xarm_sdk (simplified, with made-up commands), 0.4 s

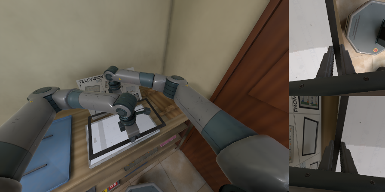R 634 99 95, -1 0 -100, -95 -30 1, 16. L 389 21 97, 0 -1 -100, -95 -30 0, 16. Base. Camera 141 -10 609, 75 -10 -66, -14 -99 0
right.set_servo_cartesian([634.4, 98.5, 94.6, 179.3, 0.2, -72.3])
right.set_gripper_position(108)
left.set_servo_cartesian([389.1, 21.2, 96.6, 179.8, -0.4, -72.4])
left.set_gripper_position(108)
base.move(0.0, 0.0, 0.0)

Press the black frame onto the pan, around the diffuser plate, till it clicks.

right.set_servo_cartesian([617.8, 134.7, 64.4, 179.2, 0.2, -69.3])
right.set_gripper_position(0)
left.set_servo_cartesian([377.9, 45.2, 65.8, 179.9, 0.0, -69.4])
left.set_gripper_position(0)
base.move(0.1, 0.0, 0.0)
